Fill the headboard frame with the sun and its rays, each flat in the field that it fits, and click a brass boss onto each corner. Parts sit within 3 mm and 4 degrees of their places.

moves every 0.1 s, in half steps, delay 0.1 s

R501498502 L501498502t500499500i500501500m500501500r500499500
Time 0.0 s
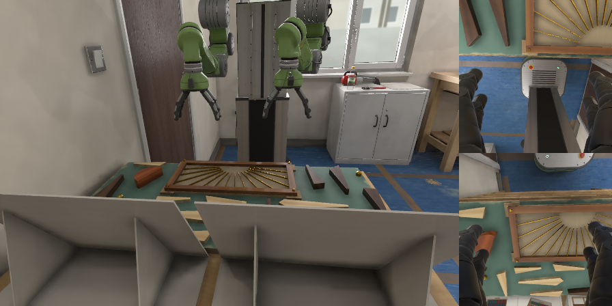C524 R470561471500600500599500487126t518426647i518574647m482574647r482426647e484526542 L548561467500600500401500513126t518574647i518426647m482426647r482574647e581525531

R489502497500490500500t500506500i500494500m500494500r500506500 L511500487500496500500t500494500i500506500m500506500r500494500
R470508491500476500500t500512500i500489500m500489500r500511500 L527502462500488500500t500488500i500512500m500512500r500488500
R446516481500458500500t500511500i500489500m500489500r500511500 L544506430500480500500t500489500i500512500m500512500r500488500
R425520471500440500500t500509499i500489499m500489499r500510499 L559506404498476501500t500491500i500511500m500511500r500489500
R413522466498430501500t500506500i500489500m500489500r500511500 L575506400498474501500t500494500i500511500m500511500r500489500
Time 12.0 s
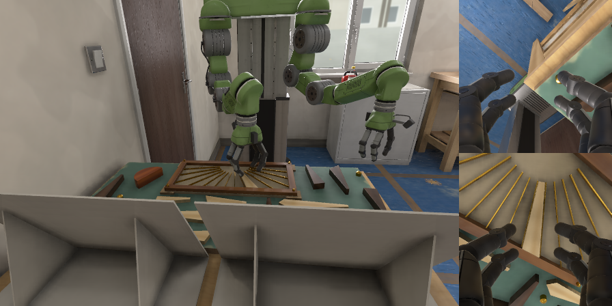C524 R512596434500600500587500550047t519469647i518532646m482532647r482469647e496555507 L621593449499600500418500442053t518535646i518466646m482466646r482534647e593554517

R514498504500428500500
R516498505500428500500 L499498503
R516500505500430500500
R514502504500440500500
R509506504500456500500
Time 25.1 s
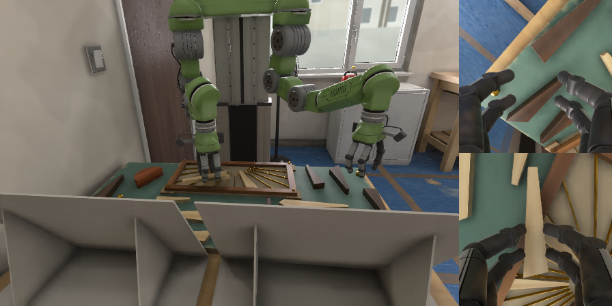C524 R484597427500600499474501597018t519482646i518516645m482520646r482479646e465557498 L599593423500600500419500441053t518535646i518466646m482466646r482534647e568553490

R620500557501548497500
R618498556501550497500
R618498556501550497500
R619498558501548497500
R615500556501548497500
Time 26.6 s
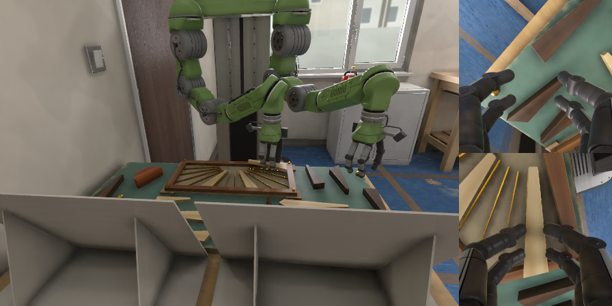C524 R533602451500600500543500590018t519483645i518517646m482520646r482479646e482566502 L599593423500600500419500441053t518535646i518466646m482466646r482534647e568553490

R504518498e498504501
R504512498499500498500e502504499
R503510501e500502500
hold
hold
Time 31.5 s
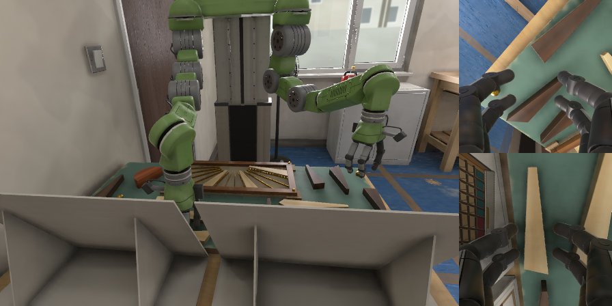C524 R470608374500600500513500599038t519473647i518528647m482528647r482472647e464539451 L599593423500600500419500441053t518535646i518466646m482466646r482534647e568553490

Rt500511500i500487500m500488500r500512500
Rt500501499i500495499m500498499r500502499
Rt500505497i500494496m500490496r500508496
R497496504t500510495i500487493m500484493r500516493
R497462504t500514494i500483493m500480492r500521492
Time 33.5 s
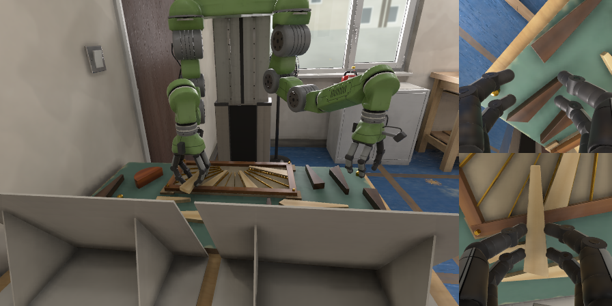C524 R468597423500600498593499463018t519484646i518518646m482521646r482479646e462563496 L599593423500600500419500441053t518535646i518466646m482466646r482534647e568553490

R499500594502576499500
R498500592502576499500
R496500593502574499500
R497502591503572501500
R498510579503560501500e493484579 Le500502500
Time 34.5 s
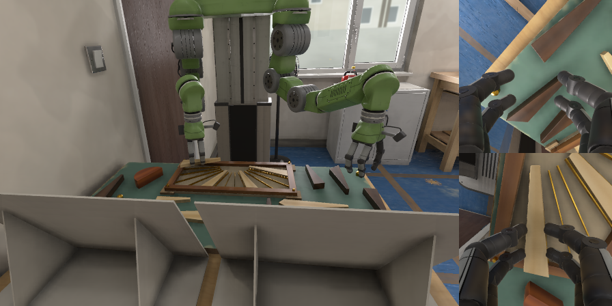C524 R467599459500600500518500402018t519484646i518518646m482521646r482479646e459562532 L598593423500600500419500441053t518535646i518466646m482466646r482534647e568553489

hold
hold
hold
R501516502500498500500
R503532501
R498532501499498503500
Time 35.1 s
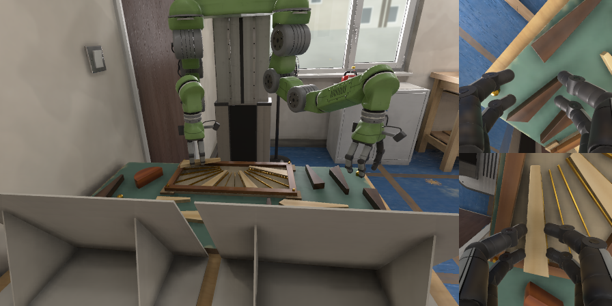C524 R467600459500600500519500402018t519484646i518518646m482521646r482479646e459562532 L599593423500600500419500441053t518535646i518466646m482466646r482534647e568553489

R494518501498498501500
R494512501t500511495
R496510502
R496506502
hold
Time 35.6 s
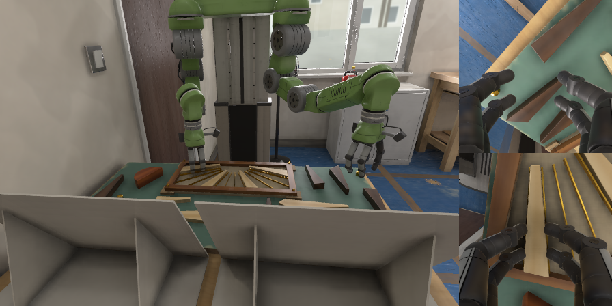C524 R466606459499600500520500402018t519484646i518518646m482521646r482479646e459566532 L599593423500600500419500441053t518535646i518466646m482466646r482534647e568553490

hold
R499504503t500508497i500488496m500485495r500515495 L489500497498494501500
Rt500503499i500496499m500495499r500505499 L479500491498490501500
Rt500499500i500501500m500501500r500499500 L467502486500484500500
Rt500499500i500501500m500501500r500499500 L461502483500480500500
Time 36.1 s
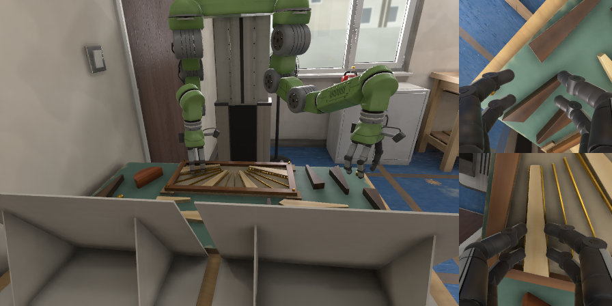C524 R466606459499600499520500402018t519483646i518518646m482521647r482479647e459567532 L597593422500600500422499438053t518535646i518466646m482466646r482534647e567554489

Rt500498500i500502500m500502500r500498500 L455504481500476500500
R499494503t500498500i500502500m500502500r500498500e500502500 L455504481500476500500e489498492
R499462503t500493500i500506500m500505500r500495500e501504497 L457504480500478500500e490492494
R496430497t500488500i500512500m500511500r500489500 L457502480498478501500
R489440476500498500500t500487500i500512500 L457504480498476501500
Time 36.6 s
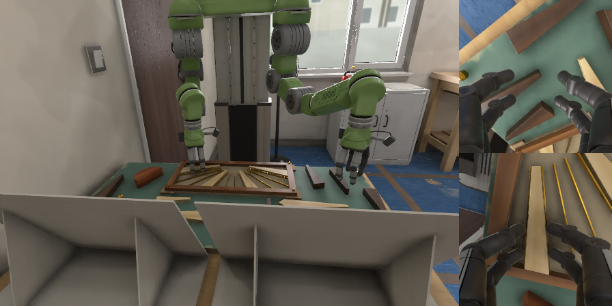C524 R466604459499600500520500402026t519479646i518522646m482525647r482476647e459567532 L586595416500600500435500424053t518535646i518466646m482466646r482534647e565554487

R478470451502494499500m500506500 L458504482498476501500
R465494419501490497500 L457502480500476500500
R457498396499486498500 L456500478500476500500
R451498385498482501500 L456500478500476500500
R446498393498480501500 L457498480498478501500
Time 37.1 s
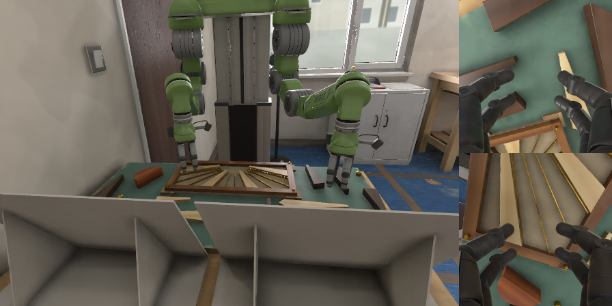C524 R460596444501600501527500404051t519466646i518533646m482534647r482466647e459561515 L576596411500600500453500412053t518535646i518466646m482466646r482534647e562556483

R424496444498486501500 L458496482498478501500
R401496502 L459498484500478500500
R384498538 L457498485500478500500
R382498546 L456496483498480501500
R382500546498502501500 L457498480498478501500
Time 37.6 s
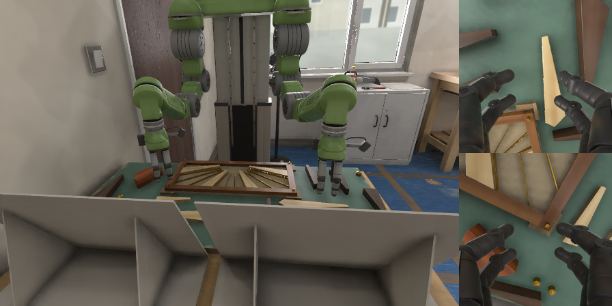C524 R439596433501600501535500407051t519466646i518534646m482534647r482466647e455559504 L565596405501600500471500404053t518535646i518466646m482466646r482534647e560557479

R383498544499504503500 L459500479501478502500
R381494545501504502500 L465510483501482502500
R383488544 L475524488498488501500
R403488539501502502500 L486540496498494501500
R428488530 L496546500
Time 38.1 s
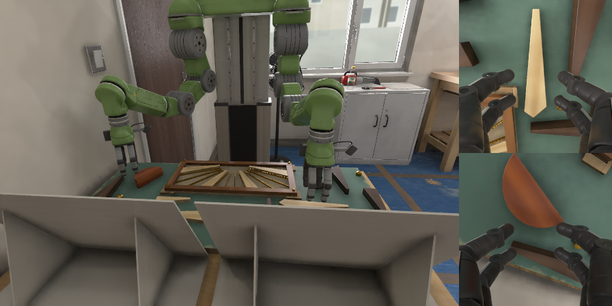C524 R409595444501600500534500406051t519466646i518534646m482534647r482466647e447557506 L555598400500600500487500401053t518535646i518466646m482466646r482534647e557559474

R462492518 L501534502
R486496508
hold
hold
hold
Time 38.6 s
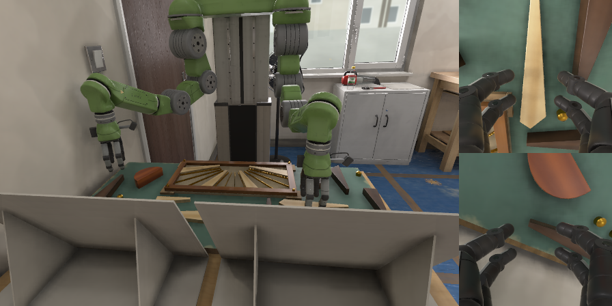C524 R399594448500600500533500406051t519466646i518534646m482534647r482466647e444555505 L555605400500600500488500401053t518535646i518466646m482466646r482534647e557563474

R501498502
hold
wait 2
L505514502t500495500i500505500m500505500r500494500
L505528502t500489500i500511500m500511500r500489500
L504524503t500488500i500512500m500512500r500488500
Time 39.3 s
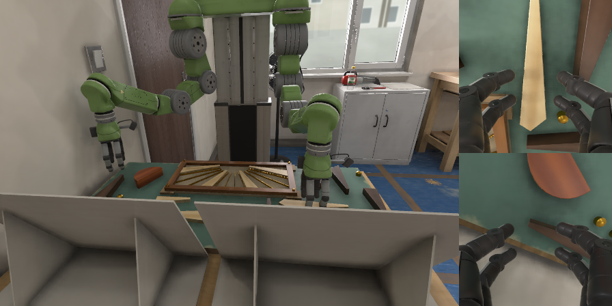C524 R399593448500600500533500406051t519466646i518534646m482534647r482466647e444555505 L555607400500600500488500401048t518532646i518468647m482468647r482532647e557564474

Lt500488500i500512500m500512500r500488500
Lt500488500i500512500m500512500r500488500
L502498504t500489500i500512500m500499500r500500499
Lt500499499i500503499m500506498r500493498
L501494502t500495497i500510495m500514495r500486495
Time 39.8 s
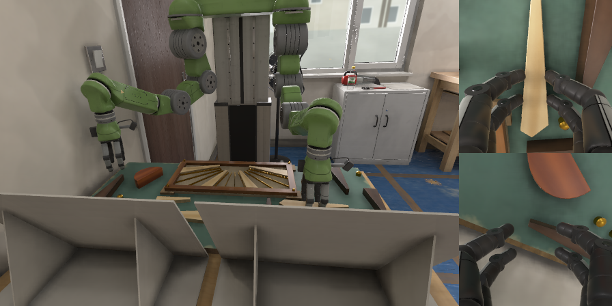C524 R399593448500600500533500406051t519466646i518534646m482534647r482466647e444555505 L555608400500600500488500401022t518518648i518480648m482476648r482523648e557565475

L501462502t500490494i500517492m500521492r500479492
L496430502500498500500t500489495
L475434513500490500500
L447462529500482500500
L416486546500474500500
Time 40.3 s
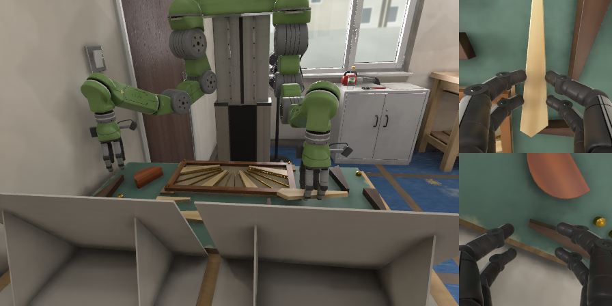C524 R399593448500600500533500406051t519466646i518534646m482534647r482466647e444555505 L552598402500600500493500400021t518518646i518481646m482478647r482522647e556560474

L394494556500468500500
L383500562502468499500
L383500562503470501500
L383500562501472502500
L383500562501474502500
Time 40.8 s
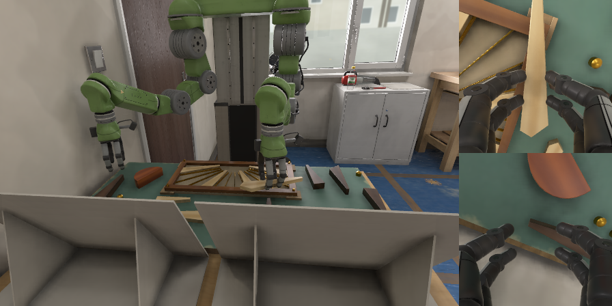C524 R399593448500600500533500406051t519466646i518534646m482534647r482466647e444555505 L525597415501600499519499402021t518518646i518481646m482478647r482522647e548563483

L383498562501474502500
L383500562501474502500
L383498562501474502500
L383498562501474502500
L383498562502474504500
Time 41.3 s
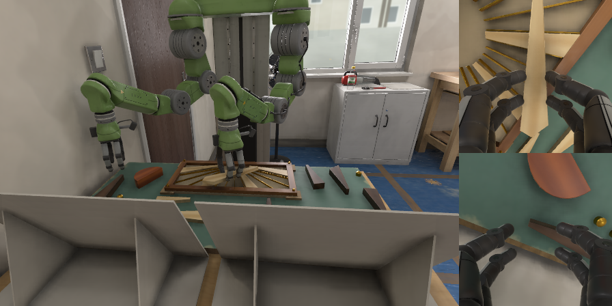C524 R399593448500600500533500406051t519466646i518534646m482534647r482466647e444555505 L495597431501600499541499409021t518518646i518481646m482478647r482522647e539563488

L387502560502476504500
L405508552501480502500
L428512539499486503500
L461510521499492503500
L487502509
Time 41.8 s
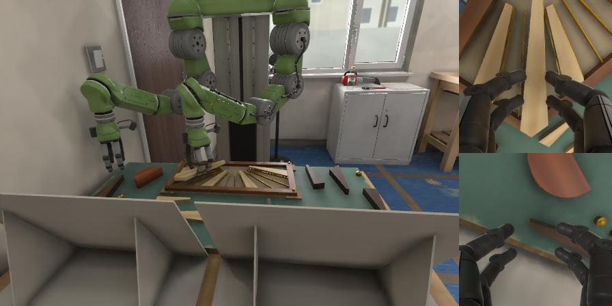C524 R399594448500600500533500406051t519466646i518534646m482534647r482466647e444555505 L470599443501600500556499417021t518518646i518481646m482478647r482522647e527564488

hold
hold
hold
hold
L503516501499500503500
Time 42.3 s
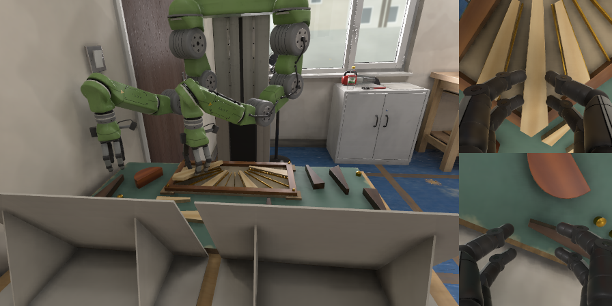C524 R399593448500600500533500406051t519466646i518534646m482534647r482466647e444555505 L470599443500600500557499418021t518518646i518481646m482478647r482522647e526565488

L504530500e509522504
L502530499499500503500e506514503
L498518496e500504500
L496512497e499502498
L499508498e499500498
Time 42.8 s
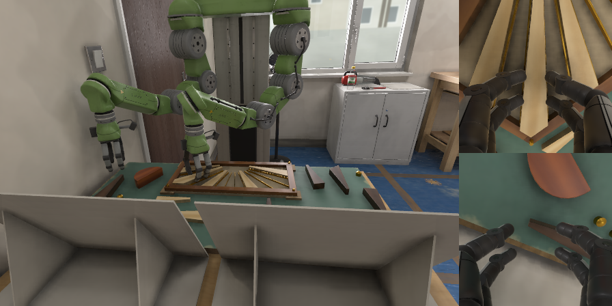C524 R399593448500600500533500406051t519466646i518534646m482534647r482466647e444555505 L469605443499600499557500418021t518518646i518481646m482478647r482522646e527568489

L499506498
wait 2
Lt500492497i500512495m500515495r500485495
L500504500t500497499i500504499m500505499r500495499
Lt500501500i500499500m500499500r500501500
Lt500501500i500499500m500499500r500501500
L500502500t500502500i500498500m500499500r500502500
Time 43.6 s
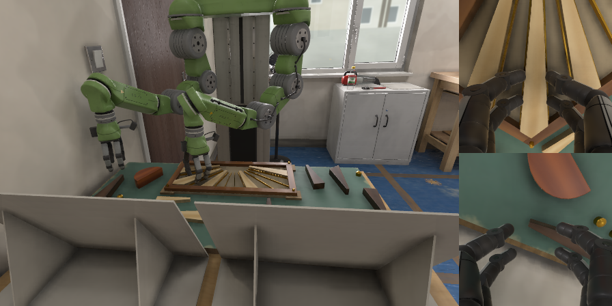C524 R399593448500600500533500406051t519466646i518534646m482534647r482466647e444555505 L469606443498600499557500418023t519519646i518480646m482477647r482523647e527568489

L500494500t500502500i500498500m500498500r500502500
L503460501t500507500i500494500m500495500r500505500
L501430497t500509500i500491500m500492500r500507500
L490438482500510500500m500495500r500505500
L477470462501522497500m500498500r500502500
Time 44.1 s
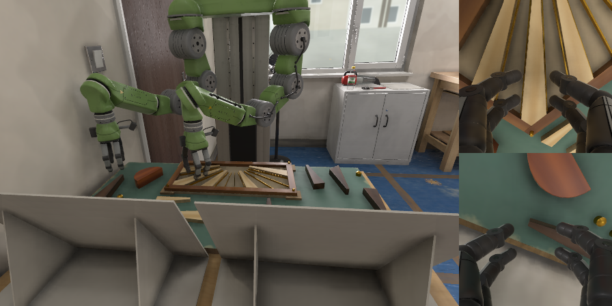C524 R399594448500600500533500406051t519466646i518534646m482534647r482466647e444555505 L469599442499600499557500418036t519526646i518474646m482471647r482528647e526564488

L460492435501536497500
L449498419501546497500m500501500
L442498411500556500500
L445500412499558503500
L455508426497552504500
